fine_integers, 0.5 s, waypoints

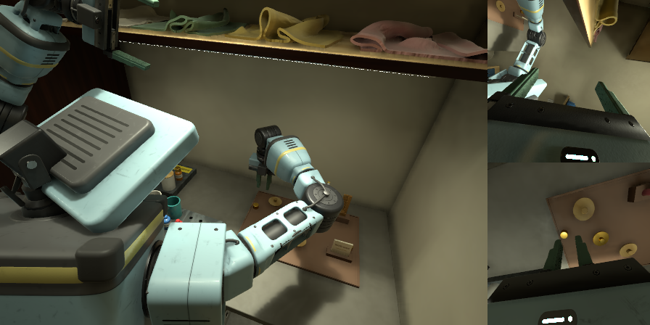R 546 -413 115, 0 0 -100, -36 -93 0, 25. L 355 -130 647, -22 -92 -32, -5 -31 95, 110. Base. Camera -203 -316 734, 82 -2 -57, 0 -100 3
54600,-41299,11515,30878,-5749,-14,2548,35466,-12967,64748,18870,-1925,-1769,11000,0,0,0

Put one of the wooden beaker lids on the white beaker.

56227,-46956,5974,30836,-5762,47,2548,35521,-12934,64720,18868,-1922,-1772,11000,-9,19,0
